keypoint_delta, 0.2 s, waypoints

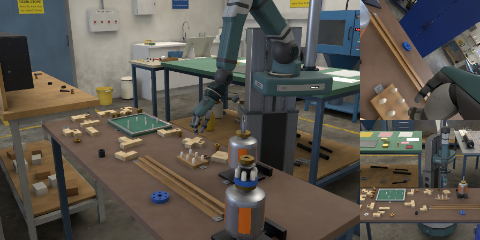R 68 439 1278, -14 98 11, -74 -2 -68, 4, tips 16 33 123, 16 60 124, 6 43 72. Base. Camera 569, -1 29 96, 100 2 0

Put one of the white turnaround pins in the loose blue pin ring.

R480536519497497521486498509t499495501i499506501m500500501 B500500500
